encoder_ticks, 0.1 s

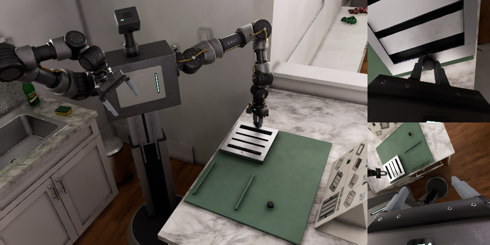R joints 138 32 -76 142 -61 30 13, 312 -84 510, 22 38 -90, 53 -82 -22, 110. L joints 39 106 -105 118 -25 -13 -165, 111 597 61, 0 0 -100, -97 -24 0, 28. Torso joints 930. Base. Camera 1426 -111 1184, -79 18 -59, 28 95 -10
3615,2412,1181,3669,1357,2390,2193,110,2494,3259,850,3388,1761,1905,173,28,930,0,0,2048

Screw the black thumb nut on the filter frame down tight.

3615,2411,1182,3669,1357,2390,2194,110,2493,3258,850,3387,1761,1905,173,43,930,0,0,2048
